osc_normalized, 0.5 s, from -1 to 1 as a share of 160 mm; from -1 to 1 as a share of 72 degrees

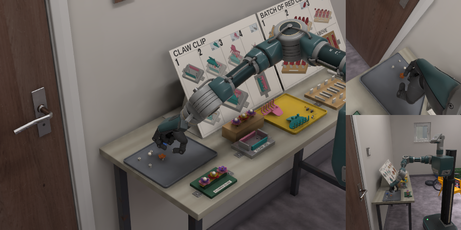R 610 49 51, 1 0 -100, 99 12 1, 10, tips 17 29 106, 17 65 108, 7 44 74, -10 41 66, -21 39 60. Camera -207 1178 1056, 49 -69 -53, -82 -57 -2

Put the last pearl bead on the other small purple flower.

[0.462, -0.006, -0.163, -0.002, 0.001, 0.249, 0.83, 0.000, 0.005, 0.006, 0.001, -0.015, 0.001, 0.000, 0.000, 0.000, 0.000, 0.000, 0.000, 0.000, 0.000, 0.000]
